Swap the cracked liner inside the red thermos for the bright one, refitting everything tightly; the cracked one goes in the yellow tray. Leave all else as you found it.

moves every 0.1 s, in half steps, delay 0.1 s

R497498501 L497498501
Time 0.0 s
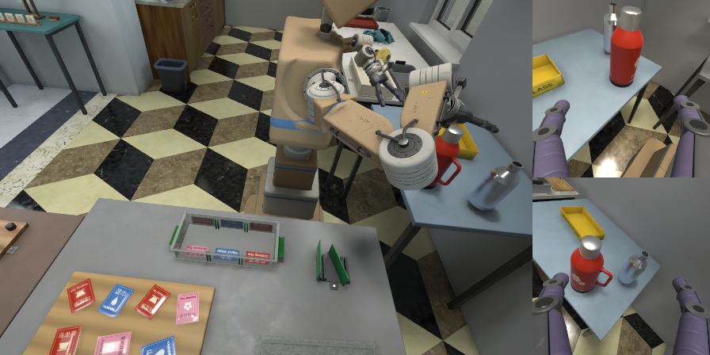C545 R647603418580551533553467422126t500426646i500574647e568580349 L641638512546549426420486441126t500575646i500426647e593621613

B502501499
B508503497
B517505493
B525507490
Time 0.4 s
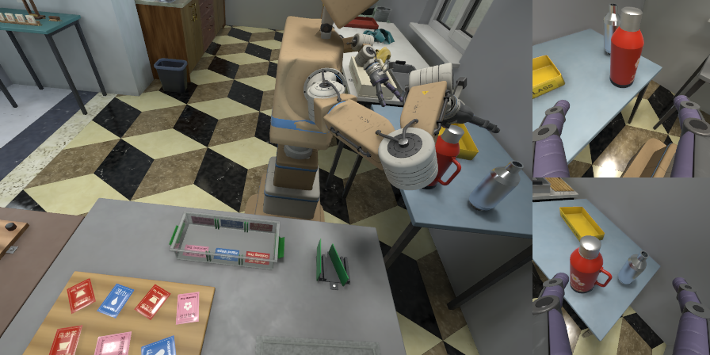C545 R648603417580551533553467422126t500426646i500574647e569580349 L643637512546549426420486442126t500575646i500426647e595621613

B533509487
B539512484
B543513482
B546514481
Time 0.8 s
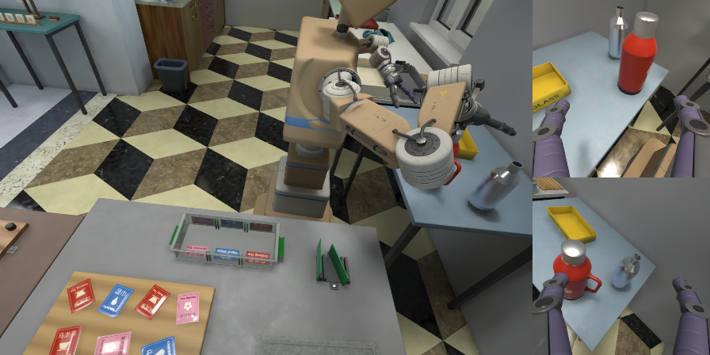C545 R661603416581551529550467420126t500426646i500574647e577580350 L658638510543549424418486445126t500575646i500426647e612621613

B549514481
B548514481
B546513482
B543513483
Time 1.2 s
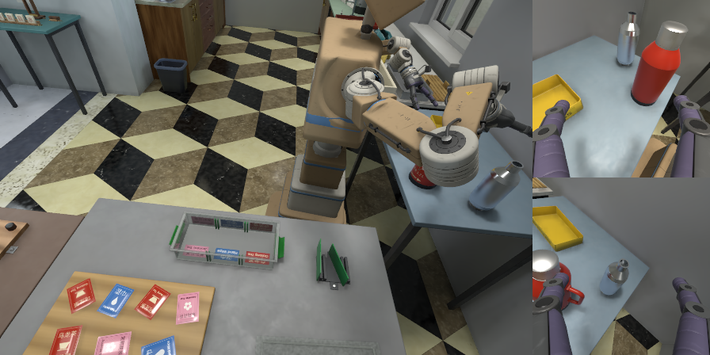C545 R677603413582551525545467417126t500426646i500574647e589580352 L679638507538549422415486449126t500575646i500426647e638621612

R496496500 B538511485
B530509488
B523507491
B514504494
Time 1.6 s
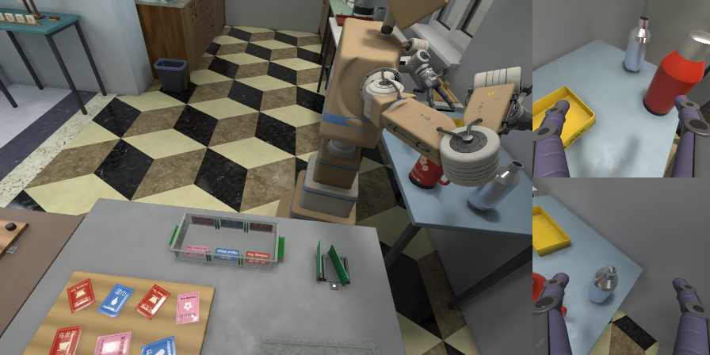C545 R688603410583551522542467416126t500426646i500574647e599580353 L695638504535549420413486453126t500575646i500426647e660621611

hold
hold
hold
hold
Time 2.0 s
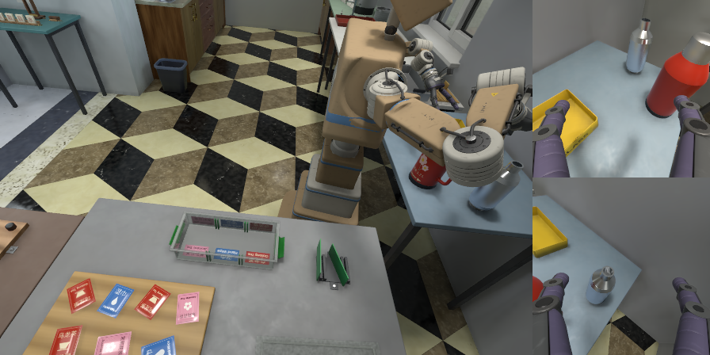C545 R690603409584551521541467415126t500426646i500574647e601580353 L697638504535549420413486453126t500575646i500426647e665621610

hold
hold
hold
R497498503502502501500t500501500i500499500 L497498501499498502500t500499500i500501500
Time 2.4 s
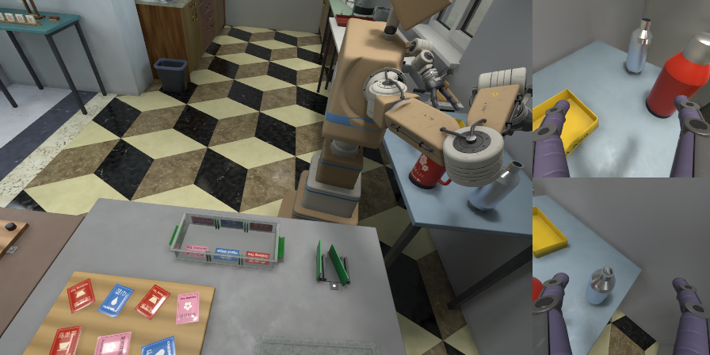C545 R690603409583551521542467415126t500426646i500574647e601580353 L697638503535549420413486453126t500575646i500426647e665621610

R494500508517506507500t500512500i500488500 L496498498493492517500
R493504517536514518500 L495500496484482537500
R488510528559526530500t500511499i500489499 L492500492474470561500
R487514536577534540500t500507499i500490499 L490502489468462578500
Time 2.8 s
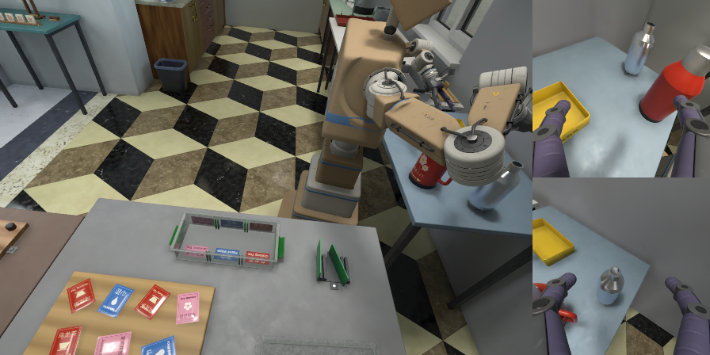C545 R689604411581554524537485409110t500437646i500563647e602580353 L697638503533549419421468448126t500574646i500427647e665621610

R484516541583542549500t500506500i500489500 L488504488464458589500
R484516543580546552500t500506500i500488500 L488504488463458591500
R483514545576552557500t500506500i500495500 L488506488462456593500
R483516545570558559500t500507500i500495500 L489506486464456593500
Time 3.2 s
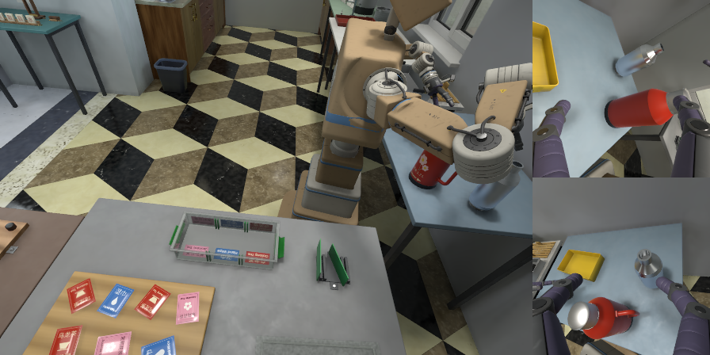C545 R686608420570563535503546411090t500444646i500550647e606579354 L695639500527547416474420446126t500574646i500427647e664623610

R485516544563562560500t500503500i500499500e548476521 L487508485466458592500
R485518544561566561500t500505501i500483499e547472527 L485508485466460594500
R483516545554572561500t500501500i500499500e545458533 L484510482466462594500
R483516545548574560500t500502500i500499500e541448537 L484512482468464595500
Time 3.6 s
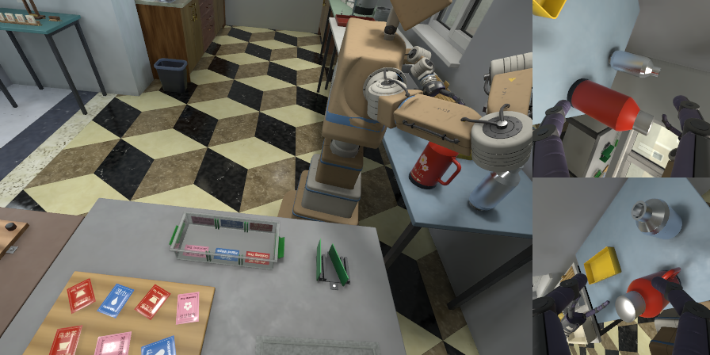C545 R683613429557573537446567450076t500450646i500542646e616575359 L692641497523543412544415470126t500574646i500427647e662626609

R483514545543580558500t500501499i500507500e543444542 L482516481469464598500
R484514543539584556500t500501500e542446549 L482518481469464596500
R483516545534590552500t500501500e543442558 L481518479471466597500
R483516545529592549500e543444567 L483520479471466597500
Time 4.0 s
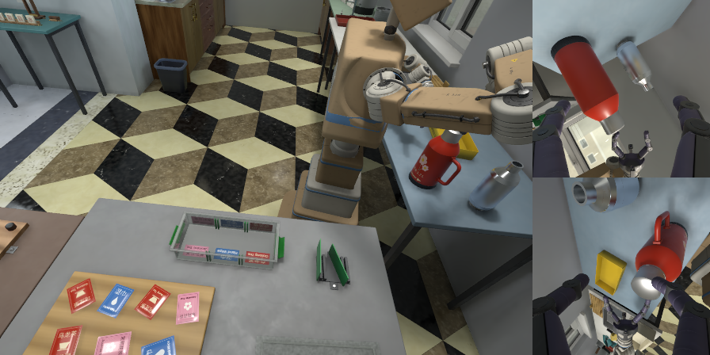C545 R680616438544584532411544510079t500451646i500547646e624564367 L689645493518536409592460503126t500574646i500427647e658632607

R483516545525596543500e542444575 L481524479472468599500
R484516543522598540500e538450578 L481526479472468599500
R484516541518598534500e531450583 L480526476473470597500
R485514539514592528500e528458582 L480528476473470597500
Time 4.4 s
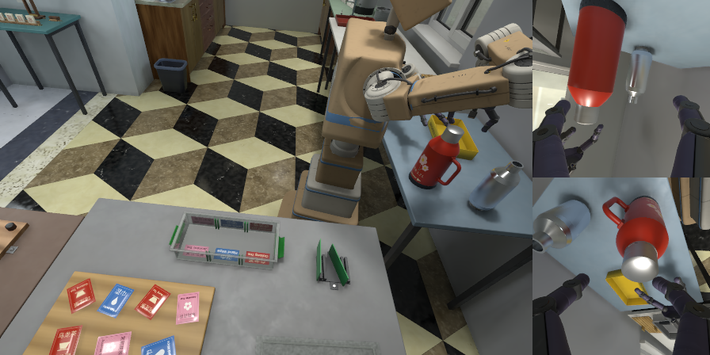C545 R677620446535592519431511572079t500452646i500547646e632552381 L686650488516530406591531526126t500574646i500427647e653639604

R487510529509572519500e520474563 L478532475474470600500
R492504518506546511500 L480534476474470600500
R495502507504522506500 L477538473474470600500
L477540473474470600500
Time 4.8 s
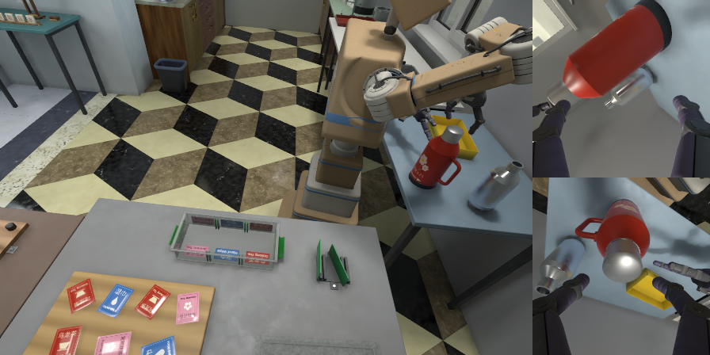C545 R675623452530595510468500595079t500452646i500547646e636546395 L682657483517524404542586529126t500574646i500427647e645647600

L477542473472472599500
L477544473472472599500
L477548473472472599500
L477552473474472600500
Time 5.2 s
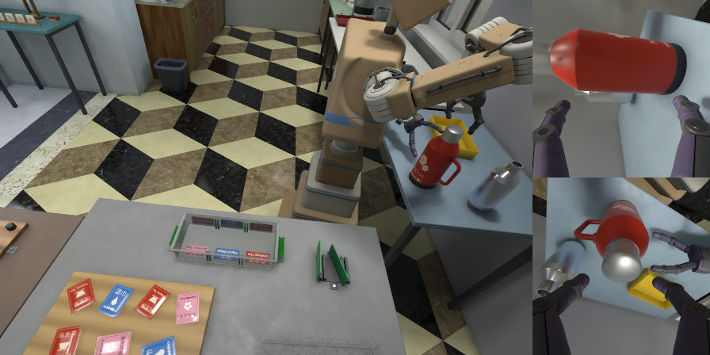C545 R675623452530595510469500595079t500452646i500547646e637546395 L678666478522519404471595512126t500574646i500427647e634654593

L475556472471472601500
L475558472472472599500
L473560471472470599500
L475560472472472595500
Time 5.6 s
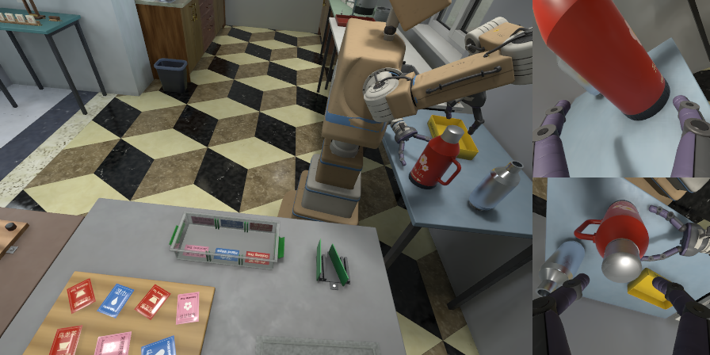C545 R675623452530595510469500595079t500452646i500547646e637546395 L673678472528517406416552485126t500574646i500427647e621659584

L480552476477476577500
L486538483484482556500
L491520492491490531500
L497506497497496512500
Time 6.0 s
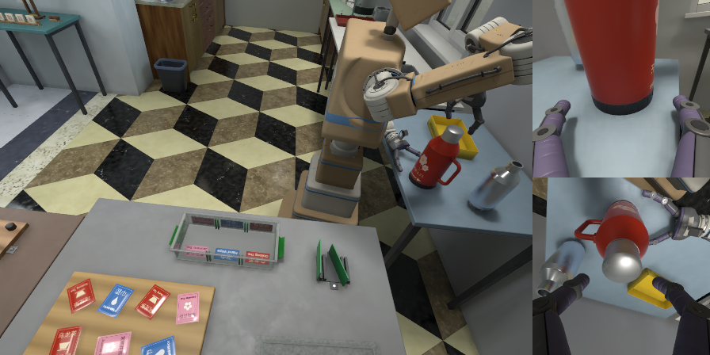C545 R675623452530595510469500595079t500452646i500547646e637546395 L670688467533519408406502466126t500574646i500427647e611661574

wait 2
L497496501
hold
R496496500
hold
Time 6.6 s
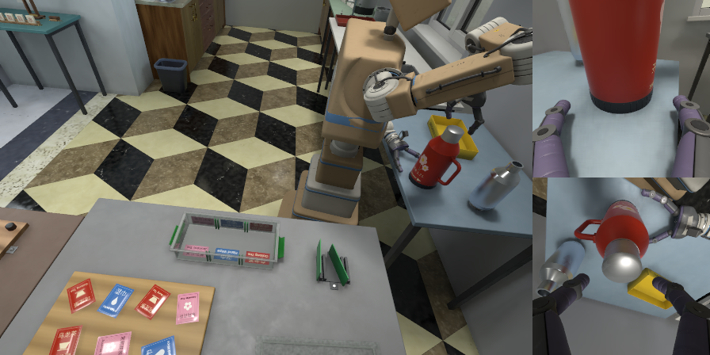C545 R675623452530595510469500595079t500452646i500547646e637546395 L670689467534519408406500466126t500574646i500427647e610661573

hold
hold
R499514502501502498500t500505500i500495500 L506502481t500495500i500505500
R499532502 L514506463
R499544502498502499500i500495500 L520510448t500495500i500505500
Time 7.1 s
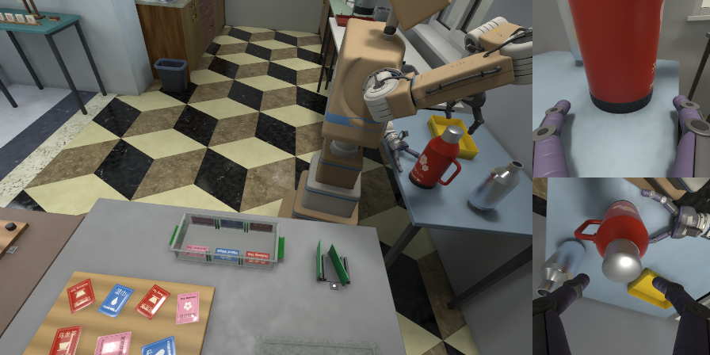C545 R675624452530595510469500595078t500453646i500547646e637546395 L670689466534519408406500466126t500573646i500428647e611662572

R500538500t500504500i500495500 L520510450t500496500i500504500
R499526502t500504500i500495500 L516508457i500505500
R497514501t500504500i500495500 L510504467t500497500
Rt500505500i500495500 L503502482500500500500t500497500i500504500
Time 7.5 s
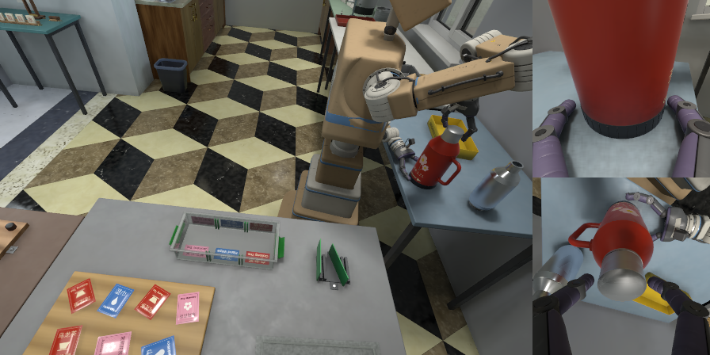C545 R675632452530595509470500595066t500459646i500541646e641551396 L674691456534519408406500466114t500566646i500435647e616663563

Rt500505500i500495500 Lt500497500i500504500
Rt500505500i500495500 Lt500497500i500504500
Rt500505500i500495500 Lt500497500i500504500
Rt500501500i500499500 Lt500497500i500504500
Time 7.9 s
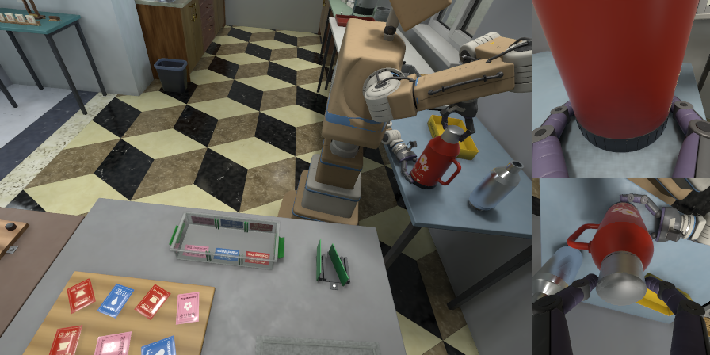C545 R675633452530595509470501595055t500464646i500536646e641551396 L675692454534519408406500466105t500562646i500440647e617663560

Rt500514497i500479495 Lt500495501i500509501
Rt500528491i500459485 Lt500479502i500533500
Rt500537485i500448474 Lt500464499i500554492
Ri500449475 Lt500458497i500560488
Rt500537485i500448474 Lt500457496i500561486
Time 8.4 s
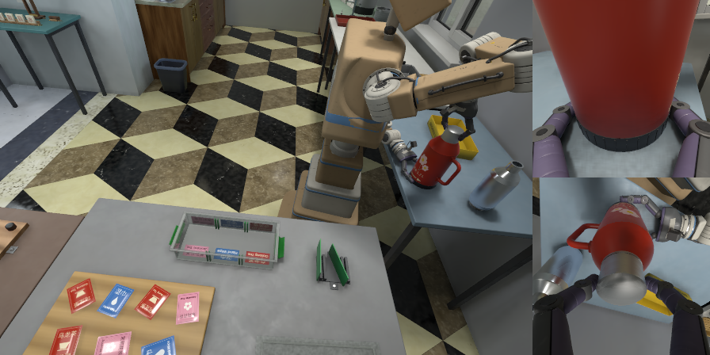C545 R675633452530595509470500595050t500467645i500534646e641551396 L675692454534519408406500466100t500560647i500443647e617663560

R497494501 Lt500458495
R497492501
R497478501 Li500562485
R497462501
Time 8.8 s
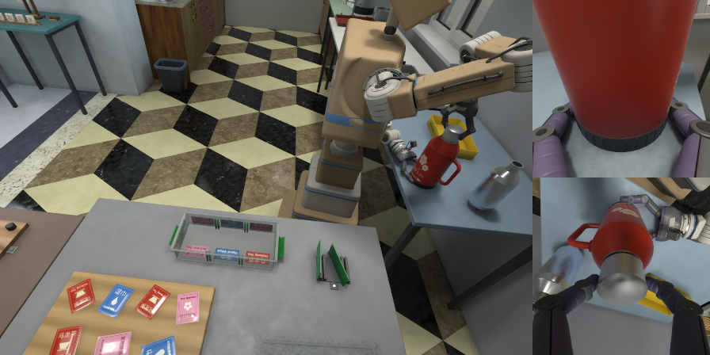C545 R675632452530595509470500595050t500467645i500534646e641551396 L675692454534519408406500466099t500559646i500443647e617663560

R502438501
R512426503e465454506
R553442503500504500500e481462524
R594478504500508500500e513492541
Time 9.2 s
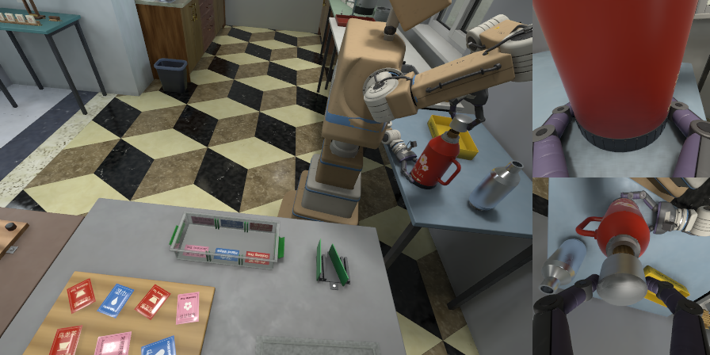C545 R677620452531595509470500595050t500467645i500534646e636545396 L675692454534519408406500466099t500559646i500443647e617663560

R616524504500508500500e544526545
R609562504501506498500
R591588502499506497500
R578606501
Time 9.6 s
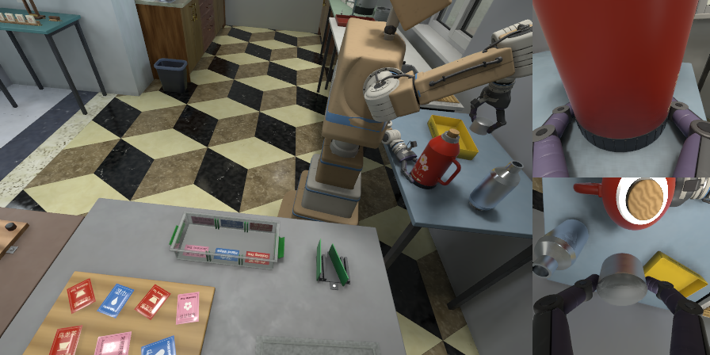C545 R699626452530595508475500597050t500467645i500534646e642547405 L675692454534519408406500466099t500559646i500443647e617663560

R569614502499504497500
R565618502501504498500
R560620502501504498500
R555620500
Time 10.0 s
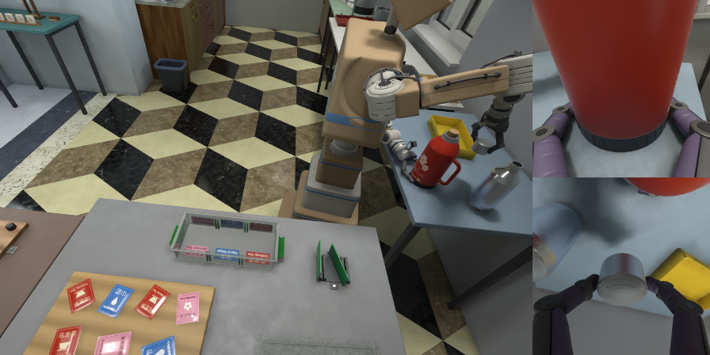C545 R713649452530595507478500598050t500467645i500534646e653563412 L675692454534519408406500466099t500559646i500443647e617663560

R544622499500502496500
R530628500
R514618502
R504602502
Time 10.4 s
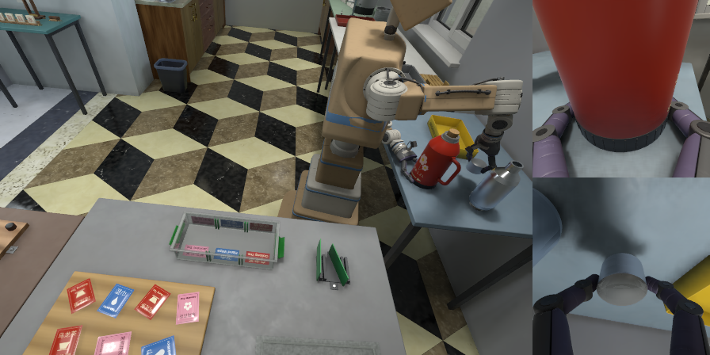C545 R722674452531595506479500598050t500467645i500534646e659582419 L675692454534519408406500466099t500559646i500443647e617663560

R497572501
R496548500
R496520500
R496506500
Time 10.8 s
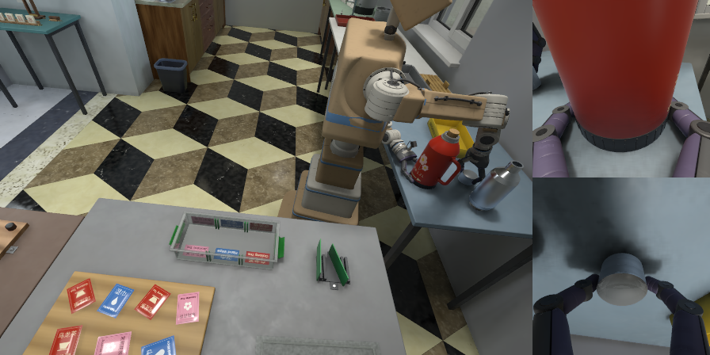C545 R723688453531595506479500598050t500467645i500534646e659594422 L675692454534519408406500466099t500559646i500443647e617663560

hold
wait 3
L497494501
hold
hold
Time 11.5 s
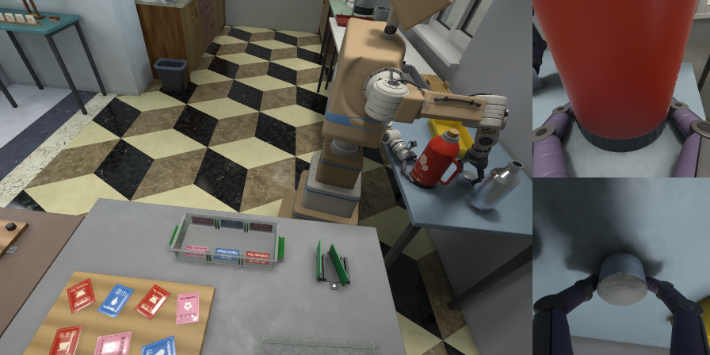C545 R723688453532595507479500598050t500467645i500534646e659595422 L675692454534519408406500466099t500559646i500443647e617663561

hold
R498496499t500519495i500470491
R501496498t500501500i500499500
Rt500498500i500502500
R499494497t500496500i500504500
R498488499t500490500i500509500
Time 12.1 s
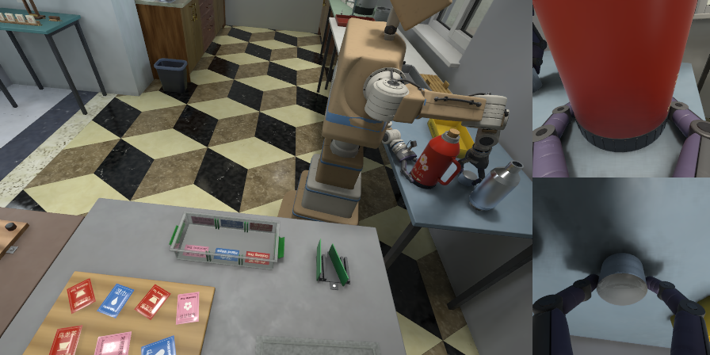C545 R723688452532595507479500598055t500465645i500537646e659595423 L675692454534519408406500466099t500559646i500443647e617663561

R496476498500500500500t500488500i500510500
R496448500500498500500t500492500i500507500
R492418499500496500500 L498496499
R485390500500494500500
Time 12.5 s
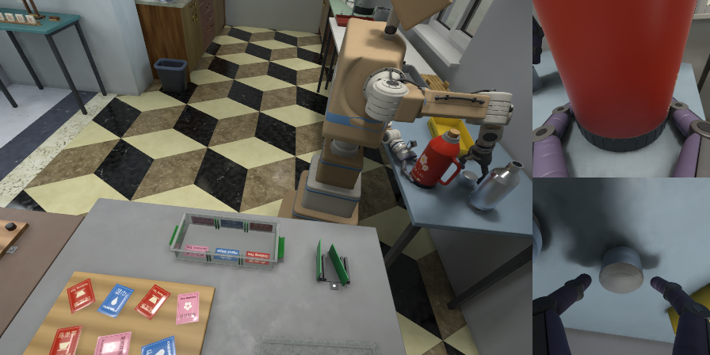C545 R723681452532595507478500598075t500454645i500545646e659591421 L675692454534519408406500466099t500559646i500443647e617663561

R474382500499494502500i500499500
R459374500499494502500
R448382499499494502500e474412465
R437382499e468414464
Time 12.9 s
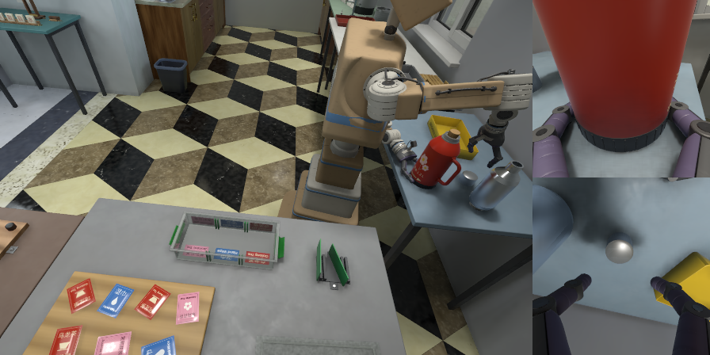C545 R717657452532595508474501597074t500454645i500545646e657575414 L675692454534519408406500466099t500559646i500443647e617663561

R433388499501496503500e462420466
R426388499
R424396500499496502500
R412406501 Li500561486
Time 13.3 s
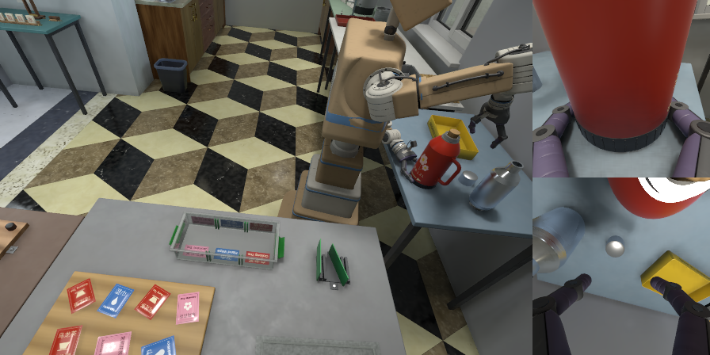C545 R704635452532594509472500596074t500454645i500545646e649558406 L675692454534519408406500466099t500559646i500443647e617663561

R402420501499498502500
R390452498
R390482498e465476465
R418510499e482492477
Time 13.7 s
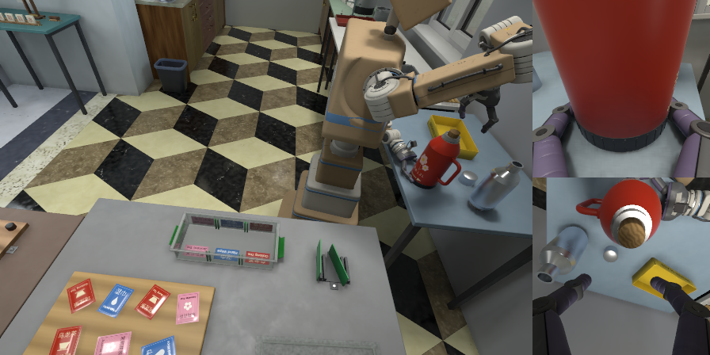C545 R684621452532594509470501595074t500454645i500545646e640547399 L675692454534519408406500466099t500559646i500443647e617663561

R450522500e497504488
R480518502e506508496
hold
R497500503
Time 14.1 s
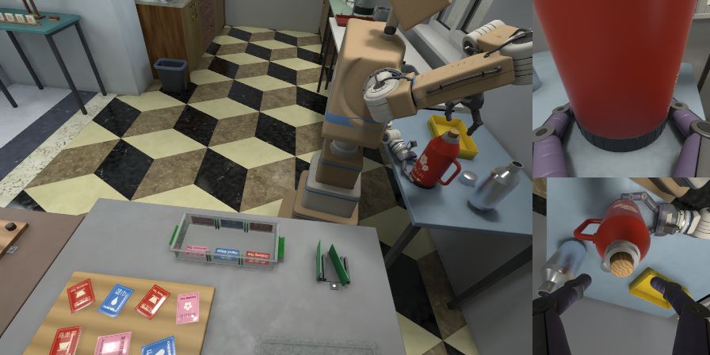C545 R675625452531595509470501596074t500454645i500545646e637546396 L675692454534519408406500466099t500559646i500443647e617663561

hold
R497500501t500506500i500495500
R498514499502498501500
R500528500i500495500
R500532500t500505500i500495500
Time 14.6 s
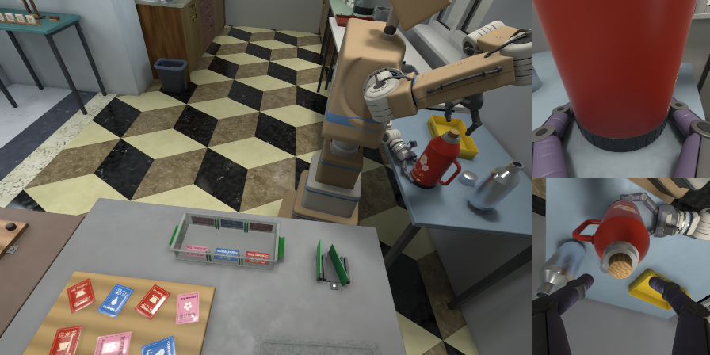C545 R675626452531595509470500595067t500458645i500542646e638547396 L675692454534519408406500466099t500559646i500443647e617663561

R498526499t500505500i500495500
R497516501i500495500
Rt500504500i500495500
R497498501t500504500i500495500
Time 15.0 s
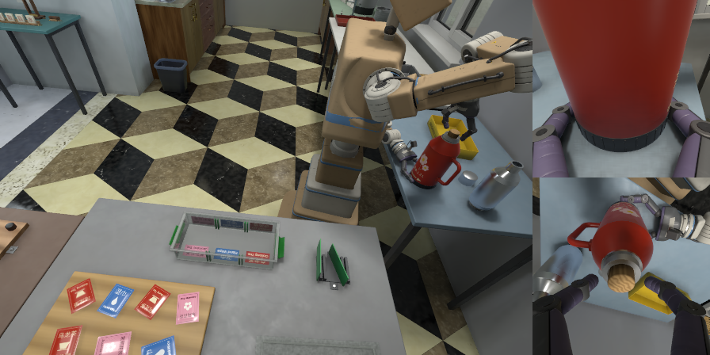C545 R675632451530595510470500595056t500464645i500536646e641551395 L675692454534519408406500466099t500559646i500443647e617663561

Rt500504500i500495500
Rt500504500i500495500
Rt500504500i500495500
Rt500504500i500495500
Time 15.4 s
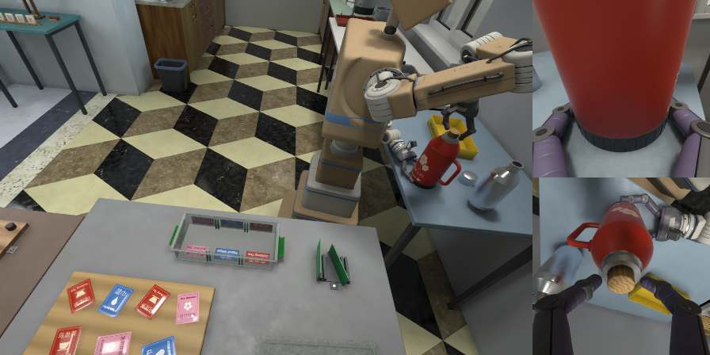C545 R675632451530595510470500595046t500468646i500531647e641551395 L675692454534519408406500466099t500559646i500443647e617663561

Rt500504500i500495500
Rt500504500i500495500
Rt500504500i500495500
Rt500504500i500501500
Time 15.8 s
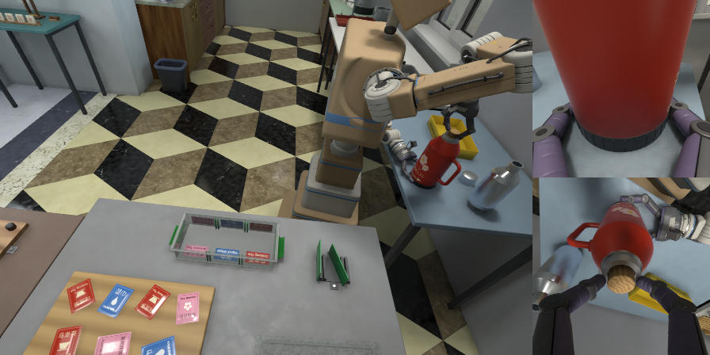C545 R675632451530595510470500595036t500473646i500526647e641551395 L675692454534519408406500466099t500559646i500443647e617663561

Rt500504501i500501500
Rt500503499i500493498
Rt500513496i500476492
Rt500524488i500459480
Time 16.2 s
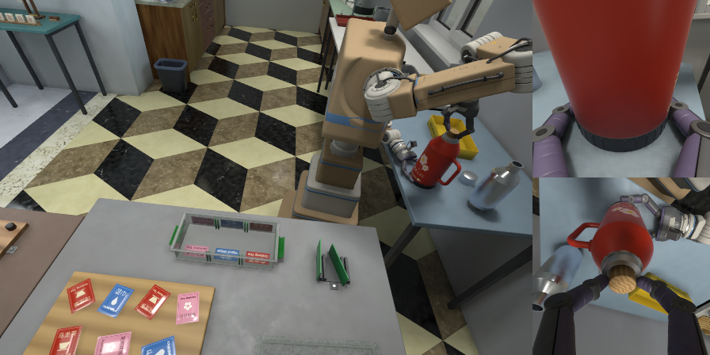C545 R675632451530595510470500595033t500477646i500526647e641551395 L675692454534519408406500466099t500559646i500443647e617663561

Rt500533482i500451469
Ri500454471
Rt500533483i500453471
Rt500532483i500453470
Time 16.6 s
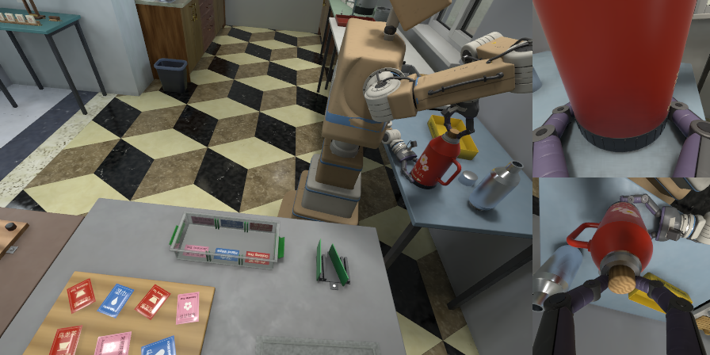C545 R675632451530595510470500595026t500479645i500522646e641551395 L675692454534519408406500466099t500559646i500443647e617663561

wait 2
Re510516498
Re520536494
Re527550494
R499494502e523542497
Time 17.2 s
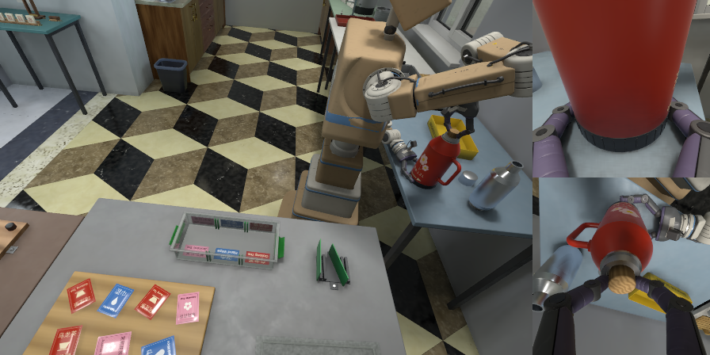C545 R675632451530595510470499595026t500479645i500522646e643554394 L675692454534519408406500466099t500559646i500443647e617663561

R497486501e508514501
R497478501e495490502
R497472501
R497464501500500500500
